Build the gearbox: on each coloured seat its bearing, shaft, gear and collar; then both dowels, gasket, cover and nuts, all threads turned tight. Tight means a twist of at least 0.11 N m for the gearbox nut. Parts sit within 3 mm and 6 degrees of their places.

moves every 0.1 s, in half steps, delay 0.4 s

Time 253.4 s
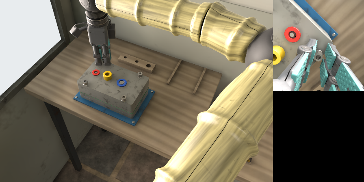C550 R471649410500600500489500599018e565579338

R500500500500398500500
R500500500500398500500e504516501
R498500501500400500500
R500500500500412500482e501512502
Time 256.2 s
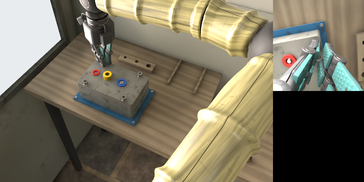C550 R471649410500600500590500543009e564573337

R500498500500606500500e489472498
R500498500502604499500e489474498
R500498500502592499500
R500498500500554500500
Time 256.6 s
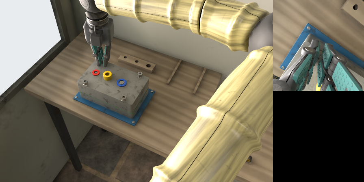C550 R471649410500600501597500477009e563569336

hold
hold
R500498500500502500510
R500498500500502500509
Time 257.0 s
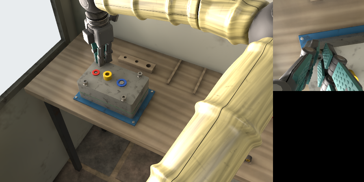C550 R471649410500600501556501417009e560563336

hold
hold
hold
R497488499e500500500
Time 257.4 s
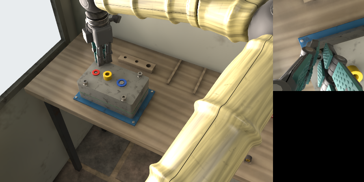C550 R471649410500600500550500413012e560562335

R497470499500500500540e501492496
R500444500500500500540e499478490
R500420500500500500537e497468484
R498404501e496464482
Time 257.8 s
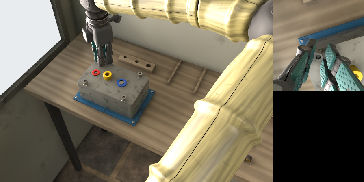C550 R471648410500600500549500413019e560562335

R498400501e494462481
R500410500e492464484
R500426500e492470488
R498454501e494482494
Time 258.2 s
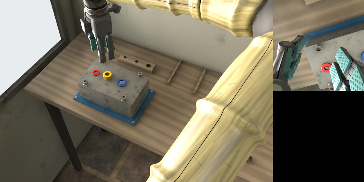C550 R471635410500600501549501413060e560556332

R498482501e497494499
hold
hold
hold
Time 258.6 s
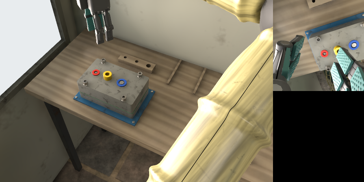C550 R471618410500600501549501413060e559551329

hold
hold
hold
hold
